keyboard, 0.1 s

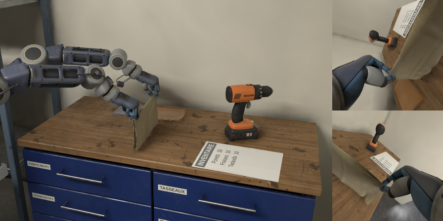R -116 553 1290, 18 96 23, 96 -12 -25, 0, tips 14 33 103, 14 46 104, 6 38 53, -8 36 47. L -50 553 1531, 24 92 30, -95 16 26, 0, tips 13 -32 103, 14 -46 104, 6 -37 56, -8 -35 50. Camera 1726, 0 38 93, 100 0 0

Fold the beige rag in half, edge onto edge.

R> a15 f6 w4 l1 L> a14 f5 w5 k1 l1
